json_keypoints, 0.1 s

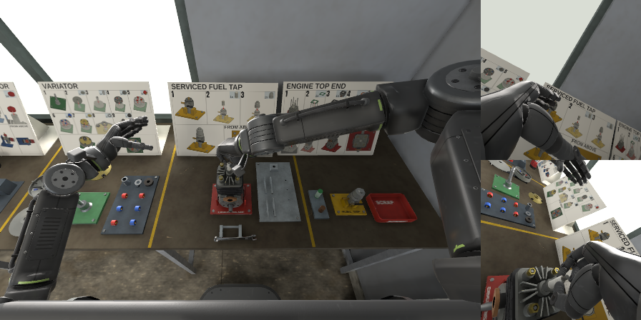R 455 32 214, 0 0 -100, 64 76 0, 0, tips 13 30 90, 17 48 93, 5 37 60, -8 34 54, -18 33 48. L 504 256 298, 38 -90 -22, -92 -35 -17, 81, tips 13 10 103, 18 -89 104, 3 -89 105, -11 -90 102, -24 -88 86. Base. Head 0 53. Camera 128 1 673, 60 0 -80, 0 -100 0
{"right": {"points": [455.3, 32.2, 334.3, 448.6, 24.7, 214.3, 461.5, 40.0, 214.3], "thumb": [13.4, 29.7, 90.3], "index": [16.5, 47.6, 92.6], "middle": [5.4, 36.6, 59.7], "ring": [-8.1, 33.6, 53.8], "little": [-17.7, 33.0, 48.2]}, "left": {"points": [459.0, 363.6, 324.9, 457.8, 238.3, 290.0, 550.7, 273.1, 306.8], "thumb": [12.6, 10.3, 103.3], "index": [17.8, -89.0, 104.3], "middle": [3.3, -89.5, 105.3], "ring": [-10.6, -90.1, 102.1], "little": [-23.6, -87.9, 85.7]}, "base": [0.0, 0.0, 0.000], "head": [-0.001, 0.921]}

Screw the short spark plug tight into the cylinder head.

{"right": {"points": [455.0, 31.9, 333.9, 448.3, 24.4, 213.9, 461.2, 39.7, 213.9], "thumb": [15.4, 27.7, 89.3], "index": [15.5, 49.6, 91.6], "middle": [5.4, 36.6, 58.9], "ring": [-8.1, 33.6, 54.0], "little": [-17.5, 33.0, 48.3]}, "left": {"points": [459.0, 363.4, 325.0, 457.9, 238.1, 289.9, 550.7, 272.8, 306.9]}}
